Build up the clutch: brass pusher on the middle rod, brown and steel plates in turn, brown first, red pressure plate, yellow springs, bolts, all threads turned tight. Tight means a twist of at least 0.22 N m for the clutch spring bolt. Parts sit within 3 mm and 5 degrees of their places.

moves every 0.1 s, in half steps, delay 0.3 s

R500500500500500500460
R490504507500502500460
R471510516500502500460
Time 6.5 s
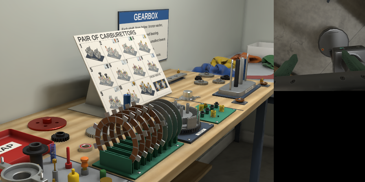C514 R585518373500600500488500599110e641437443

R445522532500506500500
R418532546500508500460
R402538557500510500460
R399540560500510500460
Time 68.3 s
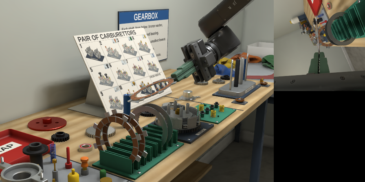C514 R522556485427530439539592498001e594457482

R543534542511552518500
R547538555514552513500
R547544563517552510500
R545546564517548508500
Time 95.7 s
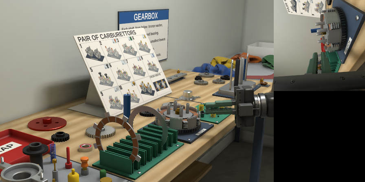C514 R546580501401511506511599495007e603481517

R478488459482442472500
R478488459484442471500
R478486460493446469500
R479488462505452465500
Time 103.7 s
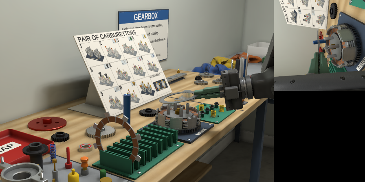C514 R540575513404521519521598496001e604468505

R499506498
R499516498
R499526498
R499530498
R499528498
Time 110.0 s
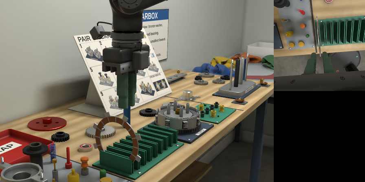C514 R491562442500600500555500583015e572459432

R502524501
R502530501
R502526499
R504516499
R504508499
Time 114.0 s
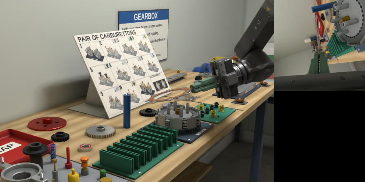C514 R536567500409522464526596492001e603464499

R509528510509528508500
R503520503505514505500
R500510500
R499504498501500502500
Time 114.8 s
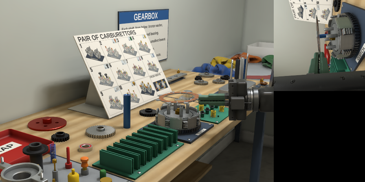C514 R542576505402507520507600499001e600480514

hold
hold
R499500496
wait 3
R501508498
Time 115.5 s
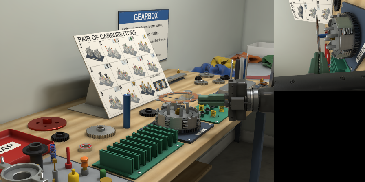C514 R542576505402507519507600499001e600480514

R501522498
R500536500501500502500
R500542500
R501538498
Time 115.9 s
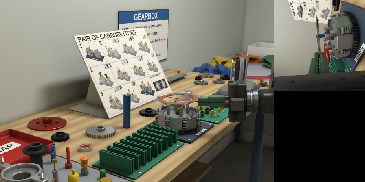C514 R542578505402507519507600499001e599481515

R501526498500500500510
R501514498500500500507
hold
hold
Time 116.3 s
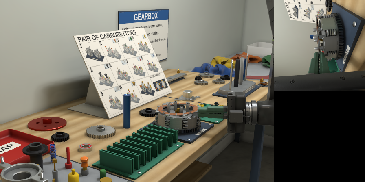C514 R541586505402506519506600499001e596492521

hold
hold
hold
R499498498
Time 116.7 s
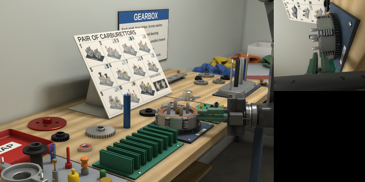C514 R542587505402506519506600499007e596494522

R501498498
R513496496
R526496495
R529496492
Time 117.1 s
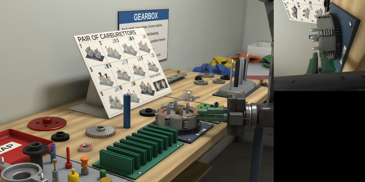C514 R541587505402506519506600499007e596494522

R525498493
R515498496
hold
hold
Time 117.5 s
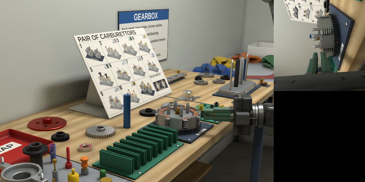C514 R546586504402506519506600499007e600494524

hold
R499486498498498501500
R499470496498494499500
R500462492495482495500
R499462488491466490539
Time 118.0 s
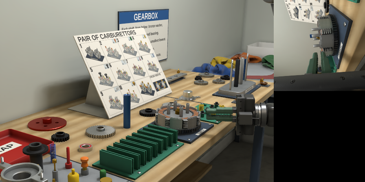C514 R548586504402506519506600499007e602495525

R500472485485452485500
R501482483482442482500
R503490482483438478500
R506492484485438475500
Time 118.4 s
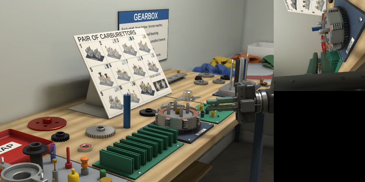C514 R547578502401511500511599495007e606481517

R508490485490442472500
R509492487497446468500
R511492487506450463500
R511494488515454458500
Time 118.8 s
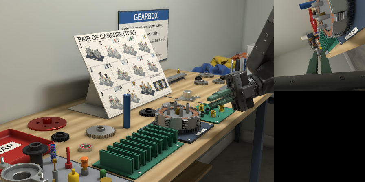C514 R549576499414525455531595492007e605470507

R512494492523456456500
R513494496527458455500
R513494501534466459500
R513494502541472463500
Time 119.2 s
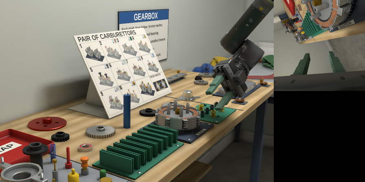C514 R551575497446550432557581514046e600463497

R512492505551478469500
R509492508557482475500
R509492510562484478500
R508490514563486482500
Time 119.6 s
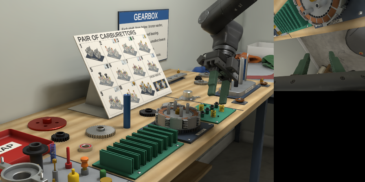C514 R553574498478575438569557544046e595457482

R506488513555490490500
R503490510545494496500
R502494506529496500500
R501496502515498502500
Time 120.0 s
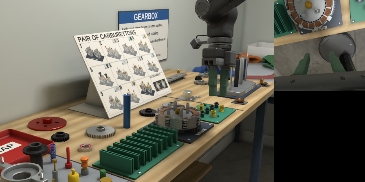C514 R555571501499598481568514572046e598448464

hold
hold
hold
hold
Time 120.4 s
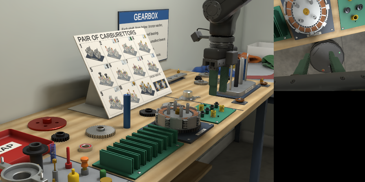C514 R555570502500600499567501575046e601445457

hold
R504498499
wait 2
R501500498
hold
B501500500
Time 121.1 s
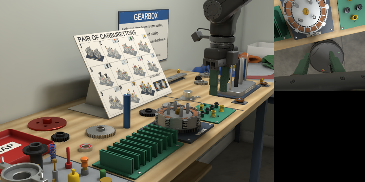C514 R555570502500600500567501575046e601445457

B508497500
B520493500
B534489500
B546485499
B553482499
B555482499
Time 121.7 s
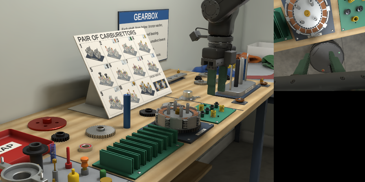C514 R552570503499600500567501575046e598445458

B552483500
B546485500
B535488500
B522493499
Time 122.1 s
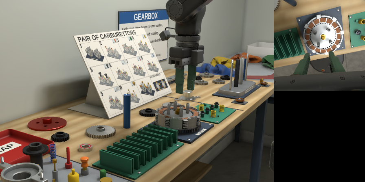C514 R529571508500600499567501574046e575445462

B508497499
hold
hold
hold
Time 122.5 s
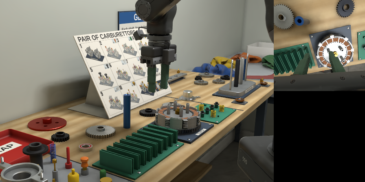C514 R512571511500600499567500574046e559445466

hold
hold
hold
R498498499
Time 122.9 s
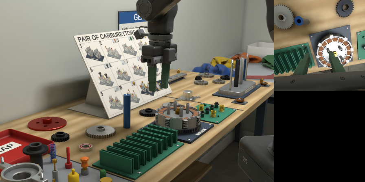C514 R513570511500600500567501574046e559445466

R480496502
R455494504
R423490507
R393484512
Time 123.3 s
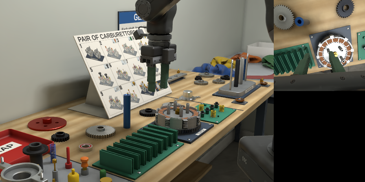C514 R512570511500600500567501574046e558445466

R379484514
R377486514
R379494514
R381506513
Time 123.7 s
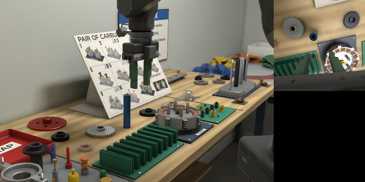C514 R496568513500600500567500574046e550449468

R385522512
R387534513
R387542513
R387548513501498502500
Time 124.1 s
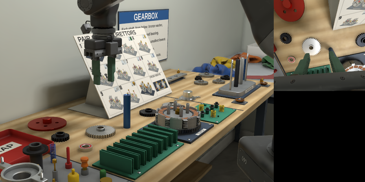C514 R469567517500600499567500574046e533460471

R391552512
R399552512
R427546508
R459536503
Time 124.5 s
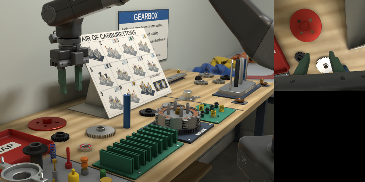C514 R444576520500600499567500575046e515478475

R484522502
R496510501
R502502499
hold
